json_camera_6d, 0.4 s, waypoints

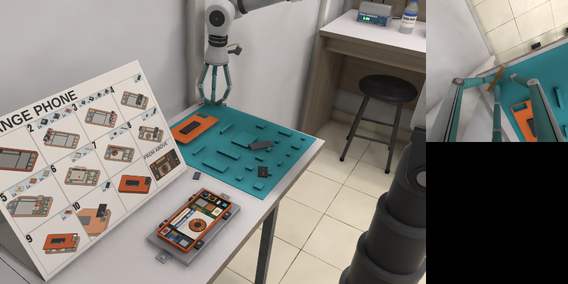R 0 -138 1284, -7 82 57, 1 57 -82, 16, tips 0 -14 200, 12 7 199, -12 7 199. Base. Camera 626, 3 -83 -56
{"arm": {"position": [0.000, -0.138, 1.284], "rotation": [0.998, 0.051, 0.047, 0.009, 0.575, -0.818], "gripper": 0.016, "thumb": [0.000, -0.014, 0.200], "index": [0.012, 0.007, 0.199], "middle": [-0.012, 0.007, 0.199]}, "base": [0.000, 0.000, 0.000]}

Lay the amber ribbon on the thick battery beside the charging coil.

{"arm": {"position": [0.001, -0.138, 1.285], "rotation": [0.998, 0.051, 0.047, 0.009, 0.575, -0.818], "gripper": 0.006, "thumb": [0.000, -0.008, 0.200], "index": [0.008, 0.005, 0.199], "middle": [-0.008, 0.005, 0.199]}, "base": [0.000, 0.000, 0.000]}
